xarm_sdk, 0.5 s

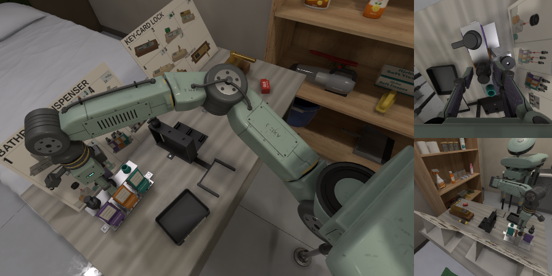R 650 385 943, 0 0 -100, 100 3 0, 40. Base. Camera 258 271 1509, 48 -28 -83, -61 -79 -9
arm.set_servo_cartesian([650.3, 384.7, 942.6, -179.7, 0.1, 91.6])
arm.set_gripper_position(285)
base.move(0.0, 0.0, 0.0)

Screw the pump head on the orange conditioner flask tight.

arm.set_servo_cartesian([649.8, 384.4, 983.9, -179.7, 0.0, 120.6])
base.move(0.0, -0.2, 0.0)
